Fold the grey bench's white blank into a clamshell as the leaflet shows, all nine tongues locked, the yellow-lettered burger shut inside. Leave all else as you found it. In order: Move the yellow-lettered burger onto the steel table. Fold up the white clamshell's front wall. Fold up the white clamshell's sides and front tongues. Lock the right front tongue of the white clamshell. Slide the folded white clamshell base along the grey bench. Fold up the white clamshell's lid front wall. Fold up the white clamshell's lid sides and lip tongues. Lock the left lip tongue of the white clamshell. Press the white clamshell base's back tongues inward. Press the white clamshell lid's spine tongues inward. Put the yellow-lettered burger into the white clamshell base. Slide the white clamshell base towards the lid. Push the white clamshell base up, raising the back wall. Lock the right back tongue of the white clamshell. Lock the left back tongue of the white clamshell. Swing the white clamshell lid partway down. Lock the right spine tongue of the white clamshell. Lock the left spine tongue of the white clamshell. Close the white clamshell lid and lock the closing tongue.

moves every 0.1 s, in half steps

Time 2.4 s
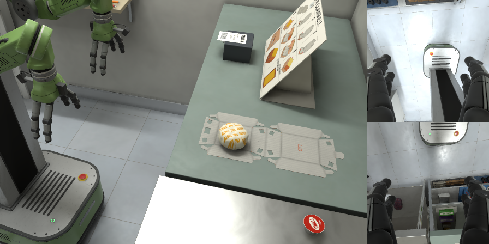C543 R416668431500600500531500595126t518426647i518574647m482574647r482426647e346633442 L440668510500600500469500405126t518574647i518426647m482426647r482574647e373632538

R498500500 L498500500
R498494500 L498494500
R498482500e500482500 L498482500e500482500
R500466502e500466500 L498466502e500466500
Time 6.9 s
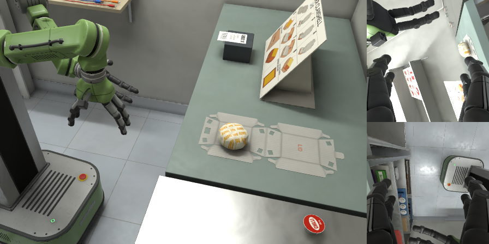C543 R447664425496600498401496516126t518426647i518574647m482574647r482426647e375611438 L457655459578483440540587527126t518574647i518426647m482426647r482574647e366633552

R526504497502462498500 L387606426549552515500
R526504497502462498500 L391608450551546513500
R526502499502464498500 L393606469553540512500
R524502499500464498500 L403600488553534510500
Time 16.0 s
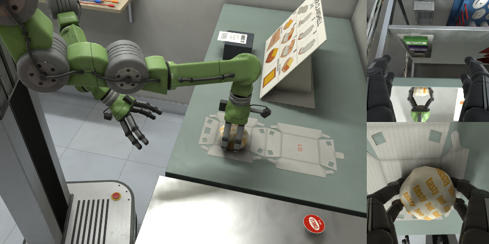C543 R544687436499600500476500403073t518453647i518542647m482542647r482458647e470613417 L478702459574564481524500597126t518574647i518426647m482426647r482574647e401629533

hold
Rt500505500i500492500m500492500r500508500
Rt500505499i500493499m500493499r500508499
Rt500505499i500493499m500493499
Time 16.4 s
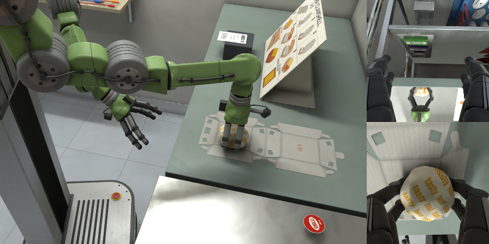C543 R544687436499600500476500403062t518457647i518535646m482534646r482465646e470613417 L478702459574564481524500597126t518574647i518426647m482426647r482574647e401629533

Rt500504500
Ri500496500m500496500r500504500
R498492500i500498500m500498500r500503500 Lt500496500i500504500m500504500r500496500
R498474498r500502500 Lt500490500i500510500m500510500r500490500
R495460489t500501500i500498500r500502500 Lt500488500i500512500m500512500r500488500
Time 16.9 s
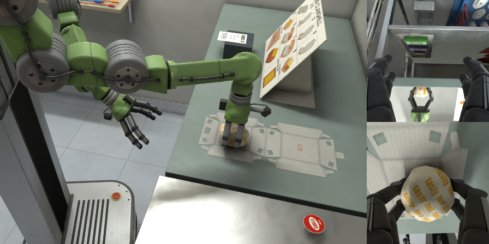C543 R544685436500600500476500403058t518459647i518533646m482533646r482467646e470612417 L478702459574564481524500597122t518569647i518431647m482431647r482569647e401629533

R488456463m500499500 Lt500490500i500511500m500511500r500489500
R479464433i500498500r500502500 Lt500493500i500511500m500511500r500489500
R473480411i500498500r500502500 Lt500495500i500511500m500511500r500489500
R470494398 Lt500495500i500511500m500511500r500489500
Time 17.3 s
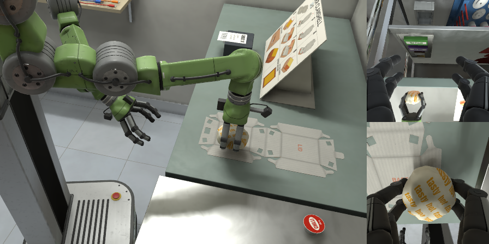C543 R540678424500600500476500403059t518459647i518534647m482533646r482466646e464611411 L478702459574564481524500597096t518558647i518445647m482445647r482555647e401629533

R471498396i500498500r500502500 Lt500494500i500511500m500511500r500489500
R471498396 Lt500493500i500511500m500511500r500489500
R471498396i500498500 Lt500492500i500511500m500511500r500489500
R471500396r500502500e475494469 Lt500491500i500512500m500512500r500488500e500502500
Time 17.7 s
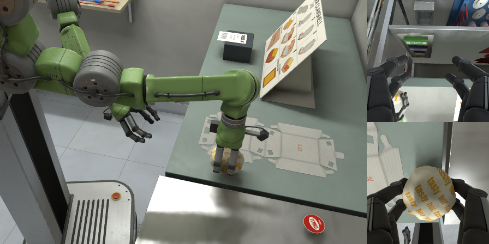C543 R534678402500600501476501403059t518459647i518534647m482533646r482466647e457612404 L478702459574564481524500597075t518549647i518459647m482459647r482541647e401629533

R471498396498500500500 Lt500491500i500512500m500512500r500488500
R470498398 Lt500491500i500512500m500512500r500488500
R470500398 Lt500490500i500506500m500506500r500494500
R472502405 Lt500488500i500506500m500506500r500494500
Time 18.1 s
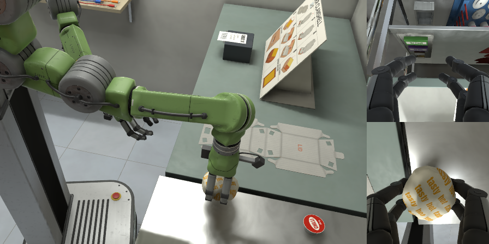C543 R528678380500600501476501403059t518459647i518534647m482533646r482466647e453612398 L478702459574564481524500597050t518538647i518472647m482472647r482528647e401629533

R478514423 Lt500488500
R483526448 Lt500496499i500509498m500509498r500491498
R493534475 Lt500499500i500501500m500501500r500499500
R497532494 Lt500497500i500499500m500499500r500501500
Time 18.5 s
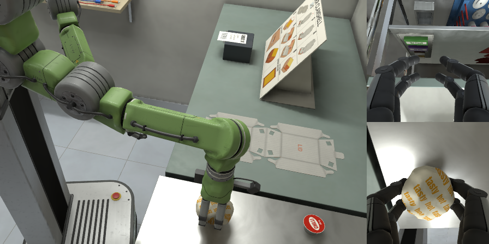C543 R524682368500600501476500403059t518459647i518534647m482533646r482466647e452613394 L478702459574564481524500597035t518528647i518477646m482477646r482523646e401629533

R498522502
R498512502
hold
hold
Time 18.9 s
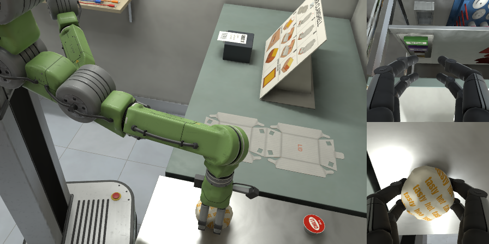C543 R524687368500600500476500403059t518459647i518534647m482533646r482466647e452615394 L478702459574564481524500597034t518525647i518475647m482475647r482525647e401629533

hold
Rt500498500i500502500m500503500r500498500
Rt500490501i500513501m500514501r500487501
Rt500483500i500523500m500523500r500477500
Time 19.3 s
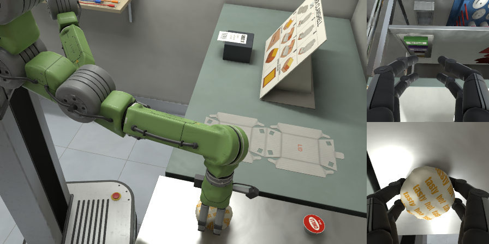C543 R524687368500600500476500403073t518453647i518541648m482541647r482458648e452615394 L478702459574564481524500597034t518525647i518475647m482475647r482525647e401629533

Rt500485500i500522500m500522500r500478500
Rt500491499i500514499r500486499
hold
hold
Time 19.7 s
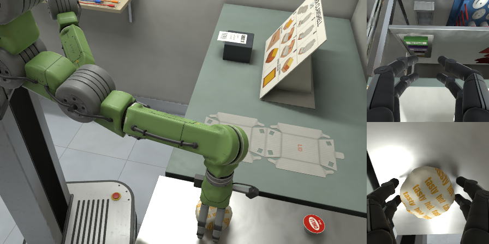C543 R524687368500600500476500403103t518441647i518559647m482559647r482441647e452615394 L478702459574564481524500597034t518525647i518475647m482475647r482525647e401629533

hold
hold
hold
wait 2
R498484500
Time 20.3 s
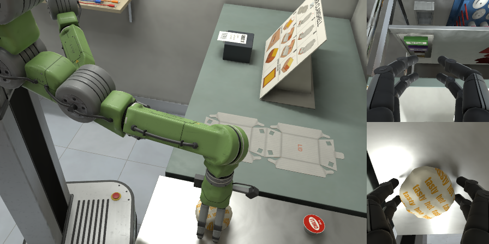C543 R524687368500600500476500403103t518440646i518559647m482560647r482440647e452615394 L478702459574564481524500597034t518525647i518475647m482475647r482525647e401629533

R498464500
R500436504
R503414510
R511424529
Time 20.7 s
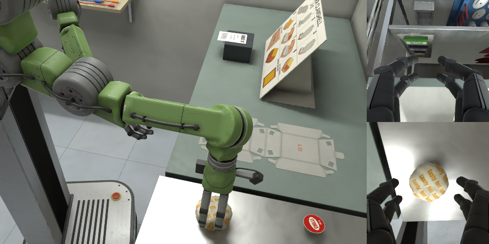C543 R525673369500600500476500403103t518440646i518559647m482560647r482440647e452610395 L478702459574564481524500597034t518525647i518475647m482475647r482525647e401629533

R521454548e513490511
R518480542e513500509
R510492521
hold
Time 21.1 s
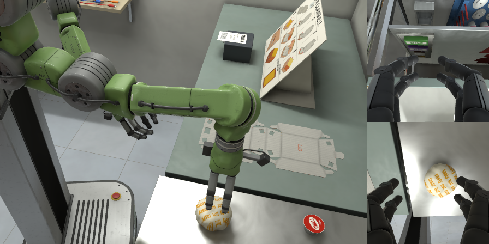C543 R528669376500600500476500403103t518440646i518559647m482560647r482440647e454609396 L478702459574564481524500597034t518525647i518475647m482475647r482525647e400630534

hold
R507502515500500496500t500503500
R519506534499500494500t500508500i500494500m500494500r500506500
R534512556497500490500t500513500i500489500m500489500r500511500
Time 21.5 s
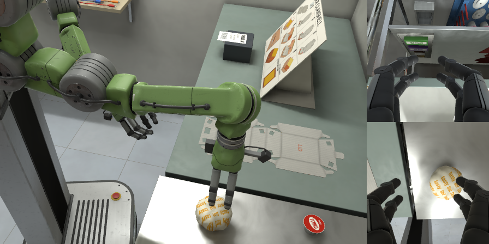C543 R531670381502600499476500403095t518446646i518557647m482557647r482443647e454610397 L478702459574564481524500597034t518525647i518475647m482475647r482525647e400630534

R547514573497498486500t500510500i500489500m500489500r500511500
R552518584497498486500i500490500m500490500r500510500
R553518586498500484500t500503500i500496500m500496500r500504500
R553518586498500484500t500500501i500500499m500500499r500500499
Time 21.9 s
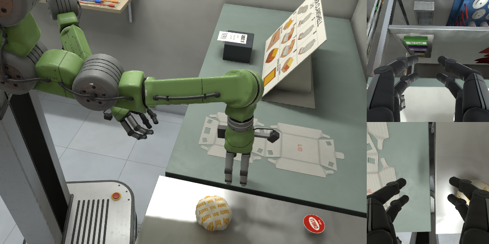C543 R542674395511599497477499403077t518454646i518546647m482546647r482454647e458613402 L478702459574564481524500597034t518525647i518475647m482475647r482525647e400630534

R553518586498500482500t500501500i500489499m500489499r500511499
R553518586498500482500t500498500i500498500m500498500r500502500
R553518586498500484500i500498500m500498500r500502500
R555518588498500484500t500502500i500503500m500503500r500497500
